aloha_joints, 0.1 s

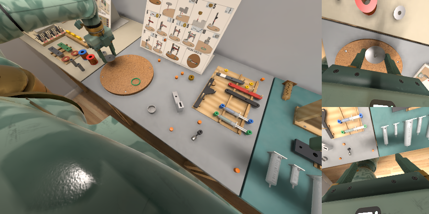R joints 126 58 -75 134 -106 132 -146, 347 -222 256, 0 0 -100, 0 -100 0, 110. L joints 94 90 -85 101 120 -101 -48, 428 530 57, 0 1 -100, 100 0 0, 55. Torso joints 203. Base. Head 34 63. Camera 180 36 435, 37 26 -89, 57 -82 0
[1.632, 1.566, -1.484, 1.755, 2.090, -1.767, -0.835, 0.50, 2.203, 1.009, -1.310, 2.342, -1.849, 2.304, -2.551, 1.00, 0.203, 0.000, 0.000, 0.000, 0.601, 1.100]

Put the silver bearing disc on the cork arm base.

[1.623, 1.566, -1.490, 1.751, 2.078, -1.747, -0.847, 0.45, 2.203, 1.009, -1.310, 2.342, -1.849, 2.304, -2.551, 1.00, 0.203, 0.000, 0.000, 0.000, 0.599, 1.099]
